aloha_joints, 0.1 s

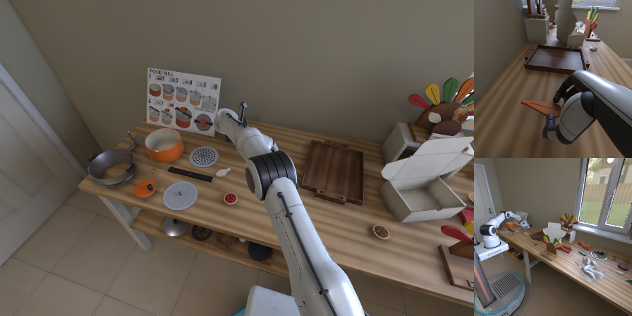R joints -34 69 44 -72 97 133, 788 266 862, 51 -6 -86, -24 -97 -7, 19, tips 24 38 155, 24 93 157, 9 62 91, -14 58 81, -31 58 73. Torso joints 532. Base. Camera 20 181 1599, 66 19 -72, 28 -96 0
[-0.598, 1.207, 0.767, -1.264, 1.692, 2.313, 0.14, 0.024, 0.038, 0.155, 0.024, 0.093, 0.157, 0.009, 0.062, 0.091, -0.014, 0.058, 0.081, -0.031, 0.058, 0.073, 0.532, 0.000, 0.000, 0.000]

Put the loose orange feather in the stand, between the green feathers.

[-0.550, 1.158, 0.821, -1.190, 1.687, 2.413, 0.03, 0.025, 0.053, 0.150, 0.026, 0.079, 0.151, 0.009, 0.064, 0.089, -0.014, 0.060, 0.079, -0.031, 0.059, 0.072, 0.532, 0.000, 0.000, 0.000]
